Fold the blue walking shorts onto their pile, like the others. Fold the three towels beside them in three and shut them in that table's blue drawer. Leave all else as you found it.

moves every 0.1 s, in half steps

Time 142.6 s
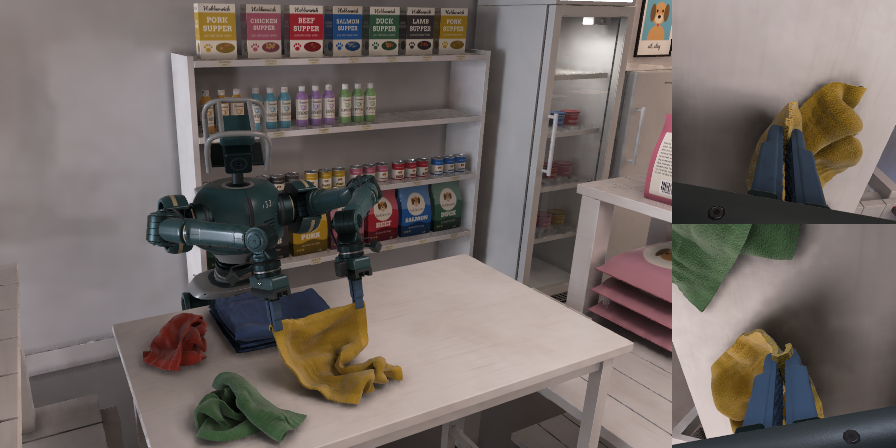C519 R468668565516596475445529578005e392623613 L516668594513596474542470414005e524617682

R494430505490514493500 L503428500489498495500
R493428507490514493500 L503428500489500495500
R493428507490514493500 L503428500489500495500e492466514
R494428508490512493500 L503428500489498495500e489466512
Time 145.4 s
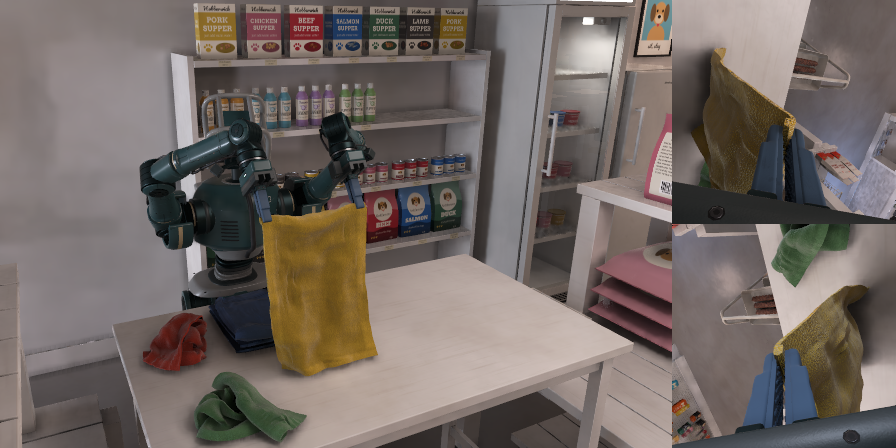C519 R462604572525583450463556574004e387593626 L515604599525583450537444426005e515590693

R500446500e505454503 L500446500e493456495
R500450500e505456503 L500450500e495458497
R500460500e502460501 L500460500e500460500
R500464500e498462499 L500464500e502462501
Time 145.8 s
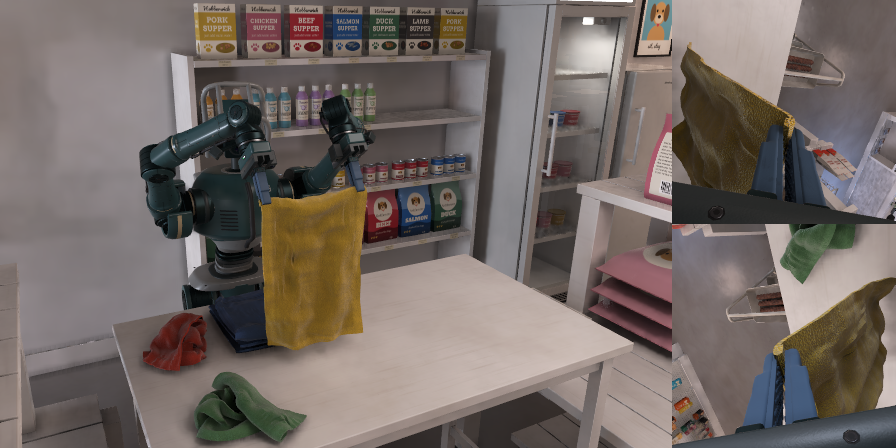C519 R462594572525583450463556574004e388584627 L515594599525583450537444426005e514581692

R500462500e501462498 L500462500e502460501
R500462500e501460498 L500462500e502460501
R500460500e500460500 L500460500e500460500
R500462500e500460500 L502464501e503462500
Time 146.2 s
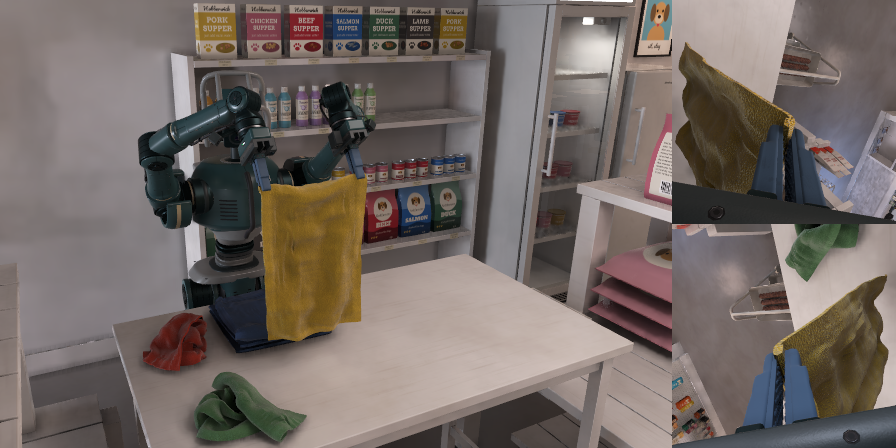C519 R462586572525583450463556574004e388576626 L515586599525583450537444426005e514573692

R500462500e500462500 L500462500e503462500
R500462500e501460498 L500460500e500460500
R500460500e501460498 L500460500e500460500
R498462499e500460500 L500462500e500460500
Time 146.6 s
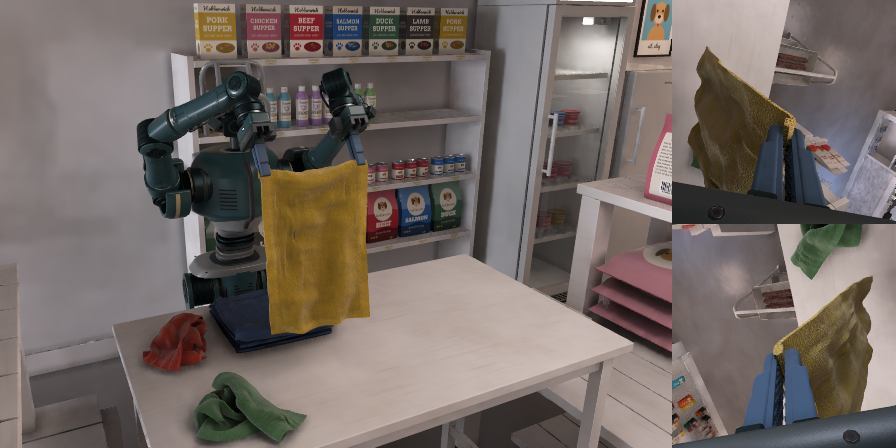C519 R462578572525583450463556574004e388568626 L515578599525583450537444426005e514565692

R500464500e500462500 L500464500e500462500
R500470500e498464496 L500468500e504464501
R500480500e495472494 L500480500e508470503
Re495486494 Le508484503
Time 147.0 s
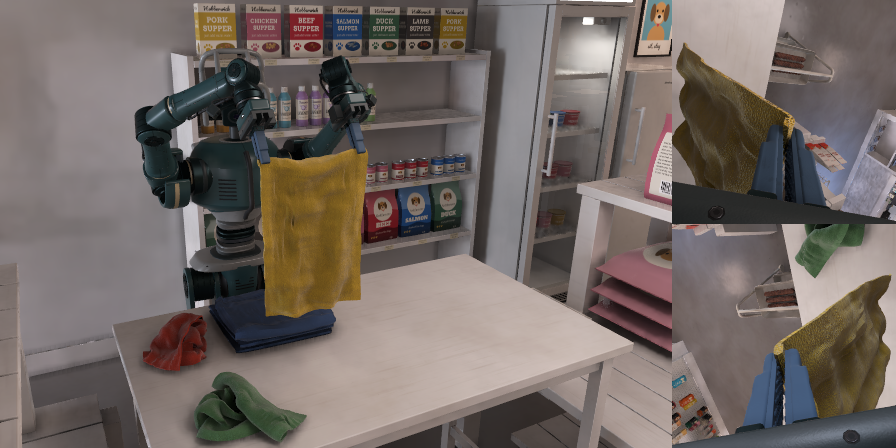C519 R462571572525583450463556574004e387561626 L515571599525583450537444426005e515557693

hold
hold
hold
hold
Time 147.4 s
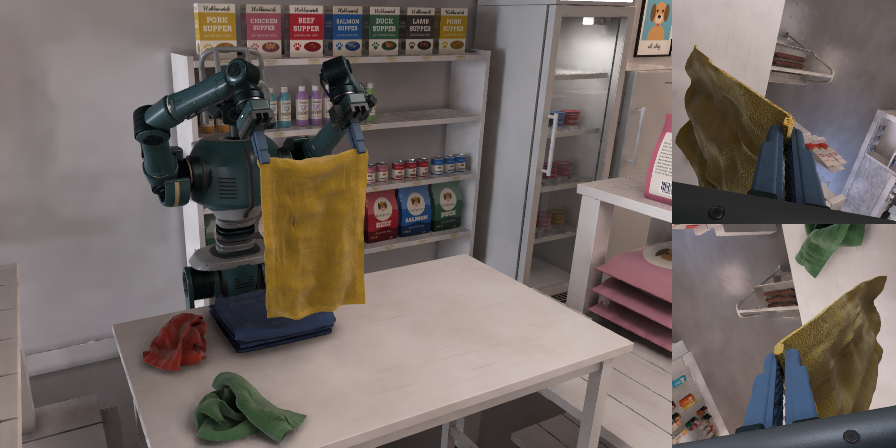C519 R462572572525583450463556574004e387561626 L515572599525583450537444426005e515557693

hold
hold
B500501500
B499504500
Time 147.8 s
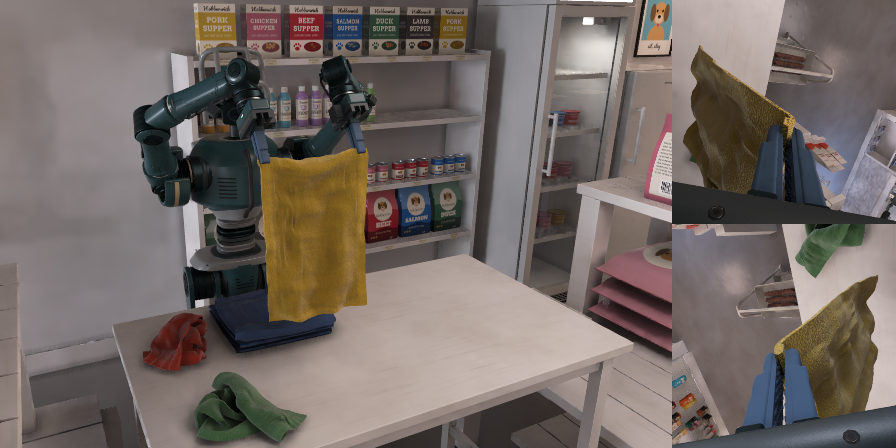C519 R462572572525583450463556574004e387561626 L515571599525583450537444426005e515557693

B499508500
B499512500
B499516500
B499519500
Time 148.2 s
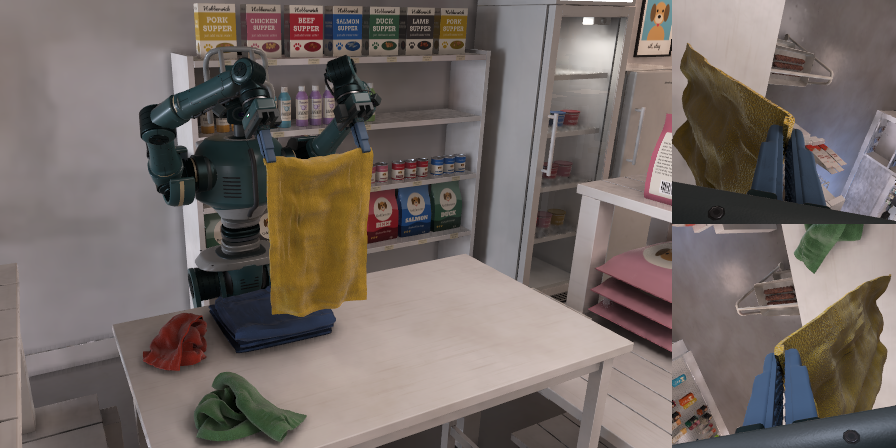C519 R466571575525583450463556574004e391561628 L519571601525583450537444426005e519557695

B499522501
B499526501
B499529500
B499531500
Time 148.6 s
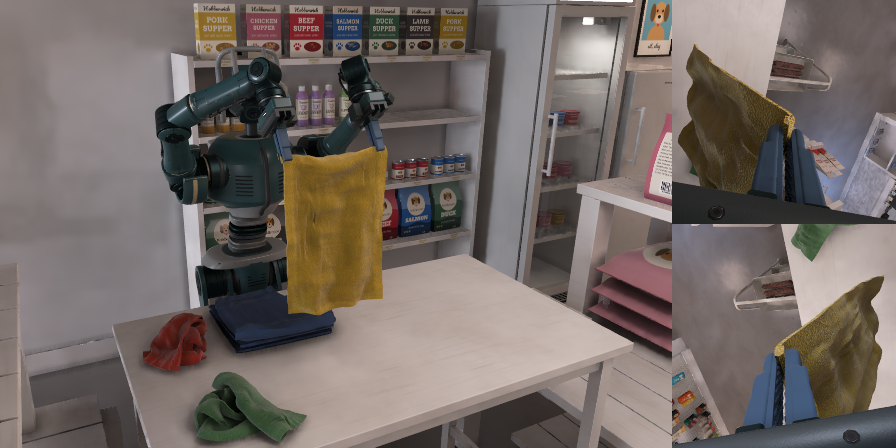C519 R476571580525583450463556574004e400561633 L528571606525583450537444426005e528557701

B498533500
B498535501
B498537501
B498538501
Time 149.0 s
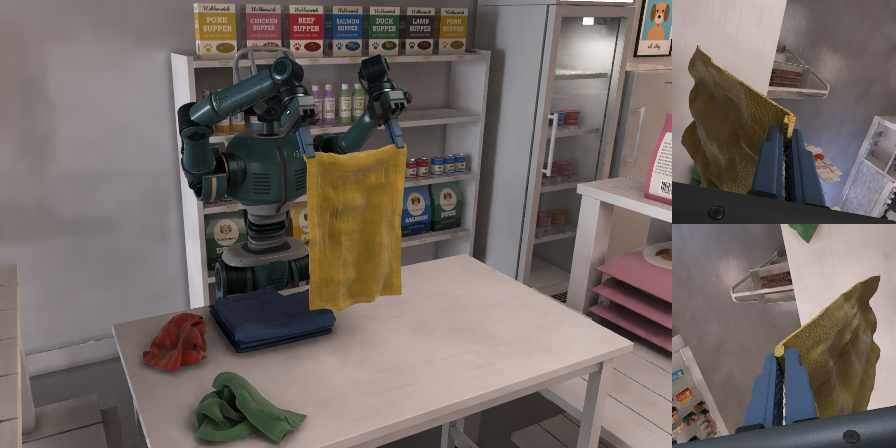C519 R489571587525583450463556574004e413561640 L541571614525583450537444426005e541557708

B498540500
B498540500
B498540500
B498540501
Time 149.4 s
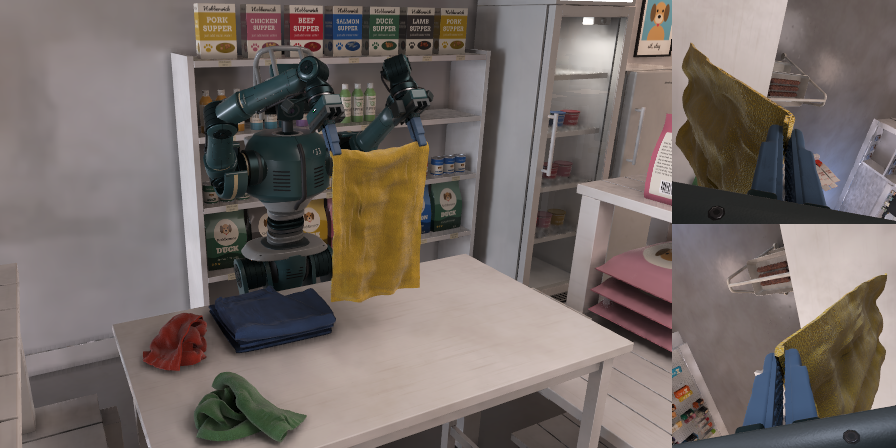C519 R503571596525583450462556574004e427561649 L556571622525583450537444426005e556557716

B498540501
B498538500
B498537500
B498536500
